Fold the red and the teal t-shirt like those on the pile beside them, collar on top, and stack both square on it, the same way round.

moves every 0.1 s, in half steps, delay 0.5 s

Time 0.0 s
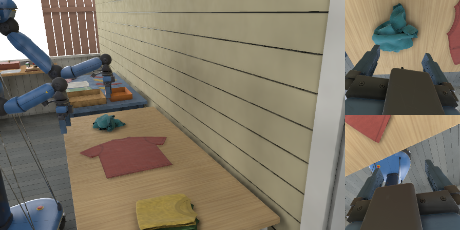C519 R357640616500600500513500401094e281606612 L390629737500600500513500401094e312587726

hold
B501498501
B504492503
B509485505
B514477508
B518470510
B521464512
B524459515
B527454517
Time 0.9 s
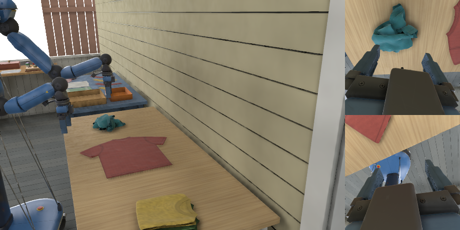C519 R359639615500600499514499401094e284606609 L390629736500600500513500401094e314587724

B530450518
B532447519
B534444520
B535443521
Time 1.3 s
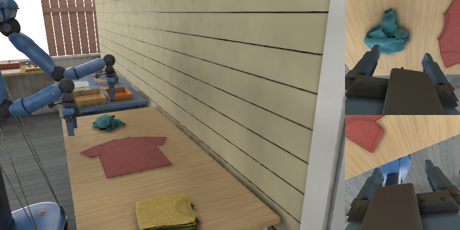C519 R373640605500600500517500402094e297606597 L399629727500600500517500401094e322587712

B535442521
B535442520
B534443520
B532446520
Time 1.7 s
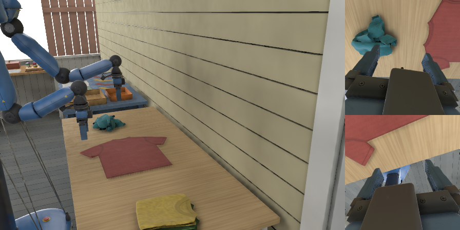C519 R393640591500600500523500403094e318606578 L412629715500600500523500403094e337587695

B530449519
B528453517
B525458515
B522463513
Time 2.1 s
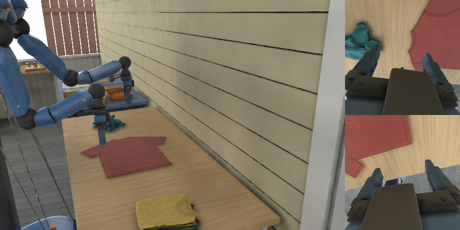C519 R417640577500600500529500404094e343606560 L428629702500600500529500404094e354587678

B519469511
B515476509
B510483506
B505490503
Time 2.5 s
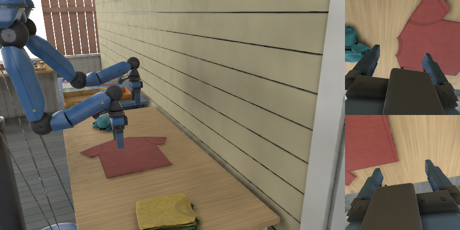C519 R437640567500600500535500406094e364606546 L441629692500600500534500406094e368587664

hold
L494498502
hold
hold
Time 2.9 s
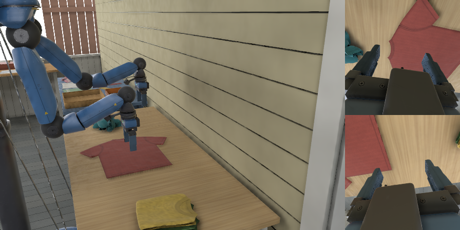C519 R448640562500600500537500407094e375606539 L449629687500600500537500407094e376587657

hold
hold
hold
hold
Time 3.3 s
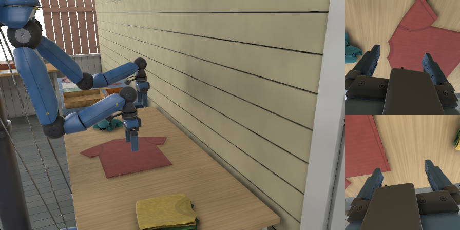C519 R448640562500600500537500407094e376606539 L449629687500600500537500407094e377587657

hold
R503498507500492500460 L503498501500508500460
R512498515500484500460 L508498499500516500460
R522500524500476500460 L514496497500524500460
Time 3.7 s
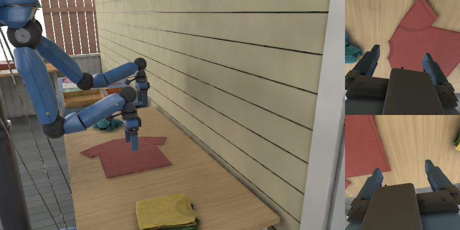C519 R449640562500600500537500407094e376606539 L449629687500600500537500407094e377587657

R529500530500470500500 L518494497500530500500
R529498531500466500500 L519494499500532500500
R527496530500466500460 L516494498500532500500
R525496531502466499466 L516492498500534500500
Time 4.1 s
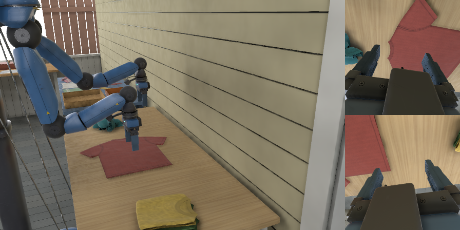C519 R449640564500600500543500410094e378606539 L450629687500600500531500405094e378586657

R525496531502466499500 L516494498500534500500
R525494531500468500500 L516494498500532500460
R527494530500468500500 L516492498500532500460
R527494530500466500500 L516494498500532500472
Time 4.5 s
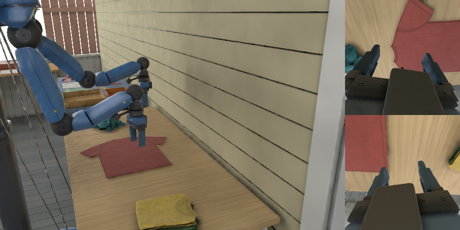C519 R456640570500600499564500423054e385604543 L454628686500600500508500400094e381583657

R527494530500466500500 L519494499499532498500
R527494530501468497500 L516494498499532498500
R525492531501468497500 L516492496500532500500
R523488532500466500500 L516490498500534500500
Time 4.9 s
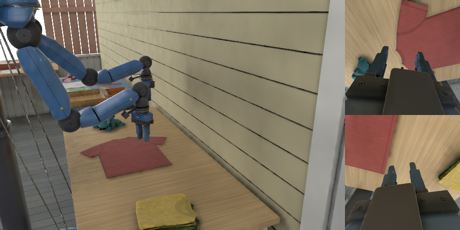C519 R462639577500600500582500442032e391602547 L457627686499600500482500402054e384580658

R524484529500466500500 L516492498500534500500
R526482528500466500500 L516492498500532500500
R527478530500466500500 L516492498500532500500
R525474531500468500500 L516492498500534500500
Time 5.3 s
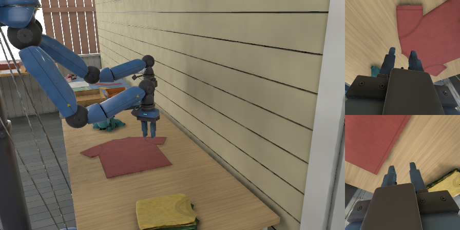C519 R468638584500600500594500465032e398599551 L462625685500600500458500409032e387577658

R522472530500468500500 L516492498500534500500
R524470529502466499500 L516492498500534500500
R524466529502466499500 L516490498499534498500
R524464529500468500500 L516490496499532498500
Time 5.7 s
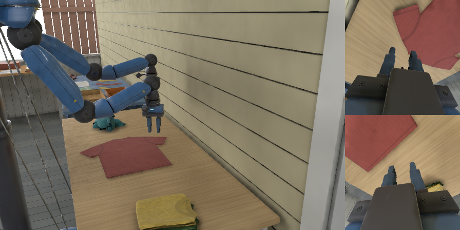C519 R474634591500600500600500492032e405594556 L465624685500600500436500424032e391573658

R522466530500468500500 L516492496502530499500
R518472525500474500500 L512494498502526499500
R513478516500482500500 L508494499500520500500
R507488508 L504496500
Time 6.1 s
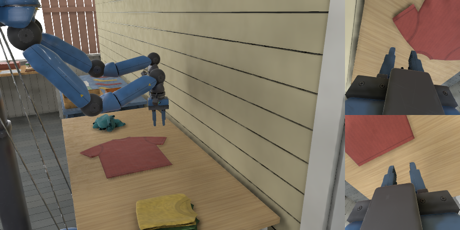C519 R479627598500600500598500518032e411589560 L469622685500600500417499444032e394569659

R501496502500498500500 L502498499500502500500
hold
hold
hold
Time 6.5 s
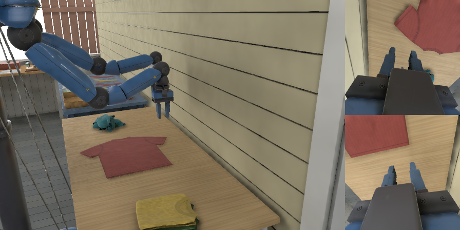C519 R483621603500600500593500537032e417584565 L472621684500600500408500461032e396566659

hold
R500502500 L498502501
R499510498e497512499 L498510501e500510500
R499520498e497524499 L500520500e500522500
R500528500e500534500 L499528498e500532500
R500536500e500538500 L500536500e500538500
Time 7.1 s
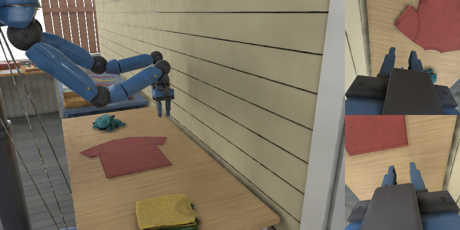C519 R483620604500600500593500538032e417583565 L472620684500600500407500462032e397565659

R500546500e497542499 L500548500e500540500
R500552500e497544497 L500552500e500540500
R500546500e497542499 L500544500e500540500
R500540500e497542499 L499538498e500540500
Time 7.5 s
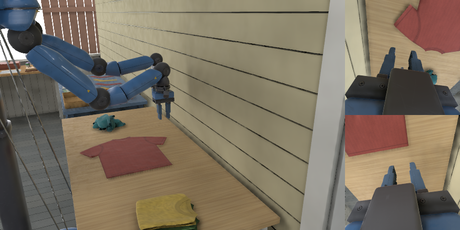C519 R483625604500600500593500538032e417588565 L472625684500600500408500462032e397570659

R500538500e500542500 L499536498e500540500
R498538501e497542499 L498540501e500542500
R500540500e497542499 L500540500e500540500
R500542500e497542499 L500542500e500540500
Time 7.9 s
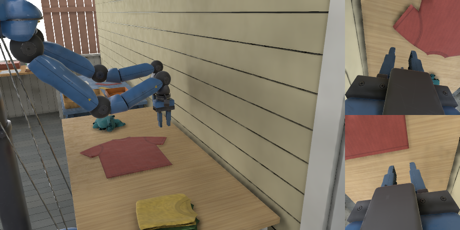C519 R484636604500600500593500538032e417597565 L472636684500600500408500462032e397579659

R500538500e499542498 L500538500e500540500
R499538498e499542498 L498538501e500542500
R500538500e497542499 L500538500e500542500
R498542501e497544499 L499542498e500542500
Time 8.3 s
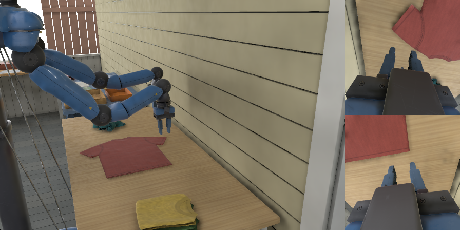C519 R483645604500600500593500538032e417606565 L472645684500600500408500462032e396588659

R500542500e497542499 L499540498e500542500
R500540500e497542499 L500540500e500540500
R500538500e499542498 L500540500e500540500
R500540500e497542499 L498540501e500542500
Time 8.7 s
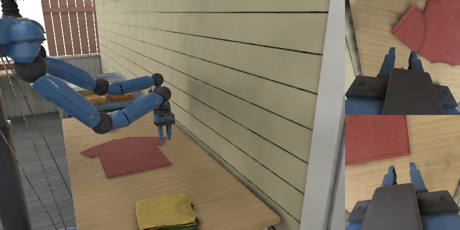C519 R484653603500600500593500538032e417613565 L472653684500600500408500462032e396595659

R500538500e499542498 L498538501e500542500
R500536500e500542500 L500536500e500540500
R500530500e500540500 L500530500e500540500
R500520500e500532500 L500520500e500530500
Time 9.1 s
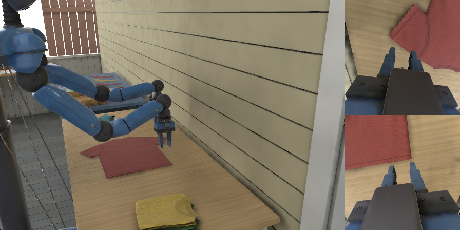C519 R483663604500600500593500538032e417625565 L472663684500600500407500462032e397607659

R500510500 L499510498
L499502498
R497500499
hold
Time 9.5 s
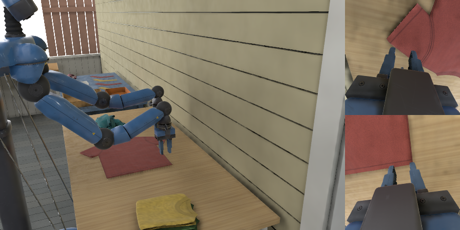C519 R484672604500600500593500538032e417634565 L472671684500600500408500462032e397616659

hold
R500502500 L500502500
R500508500 L500508500
R501514497 L500514500
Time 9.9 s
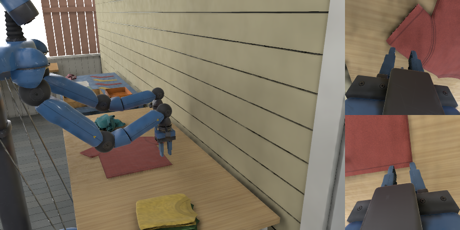C519 R484673604500600500593500538032e417636565 L472673684500600500408500462032e397618659

R503522497 L502520499
R505528496 L504526499
R503530497 L504530499
R503530497501498497500 L504530499
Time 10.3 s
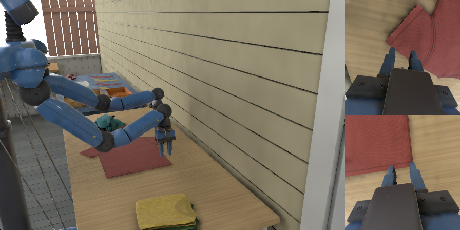C519 R484673604500600500593500538032e417636565 L472674684500600500408500462032e397618659

R503524497 L502524499
R504516499 L500516500
hold
L500502500
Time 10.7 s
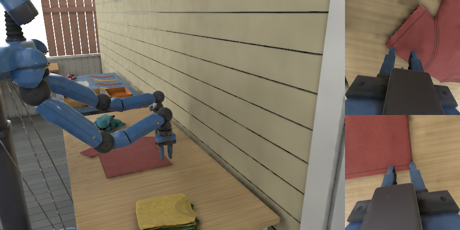C519 R484678603500600500593500538032e417636564 L473678684500600500407500462032e397617659

L500500500
hold
R497500499
R497502499 L500502500
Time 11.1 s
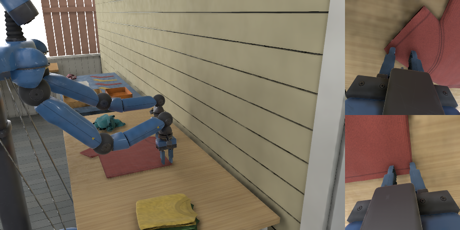C519 R485683602501600500592499539032e416637564 L473683684500600500407500462032e398616659

R500506500 L500504500
R500506500 L500504500
R500504500 L500504500
R500504500 L500504500
L500504500
R500502500 L500504500
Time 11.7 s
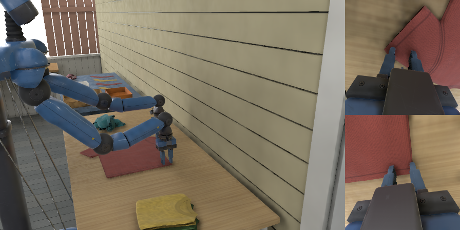C519 R485684602501600500592499539032e416637564 L473684684500600500407500462032e398615659

hold
R500502500
R500504500 L500504500
L500506500
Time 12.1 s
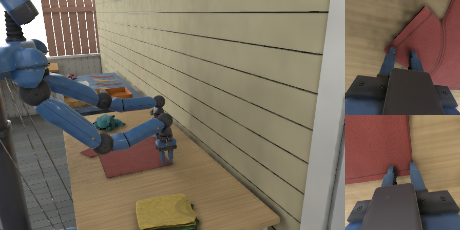C519 R485685602501600500592499539032e416637563 L474685684500600500407500462032e398615659

hold
hold
R500504500500500500493 L498506501500500500493
L497506499
R497504499
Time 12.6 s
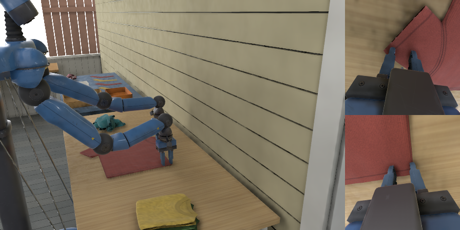C519 R485685602501600500592499539032e416637563 L473685684500600500407500462032e399615659

R495504498 L495506498
R495504498500500500493 L492506497
R493504498 L492506497500500500493
R493506498500500500493 L492506497
